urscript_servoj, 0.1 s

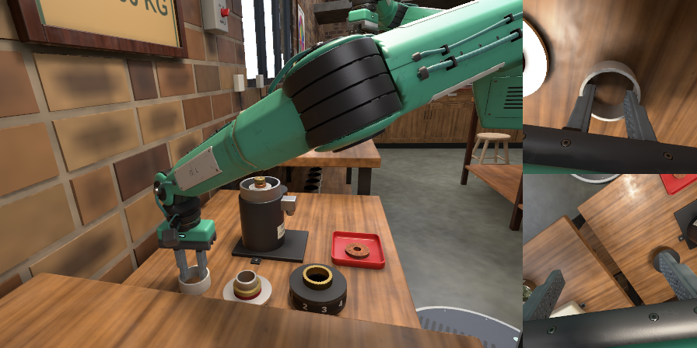R joints 107 17 -79 110 111 -98 96, 424 19 467, 0 0 -100, 0 100 0, 110. L joints 62 64 -88 69 87 -64 -57, 578 591 34, 0 -1 -100, 89 46 0, 33. Torso joints 697. Camera 119 901 429, 59 -74 -32, -79 -61 -6
servoj([1.8709, 0.2958, -1.3858, 1.9206, 1.9366, -1.7185, 1.6795]) # right
rq_move(0) # right
servoj([1.0815, 1.1188, -1.5290, 1.2030, 1.5156, -1.1180, -1.0027]) # left
rq_move(178) # left
set_torso([0.697])

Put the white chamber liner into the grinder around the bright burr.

servoj([1.0800, 1.1207, -1.5296, 1.2077, 1.5091, -1.1107, -0.9973]) # left
rq_move(157) # left
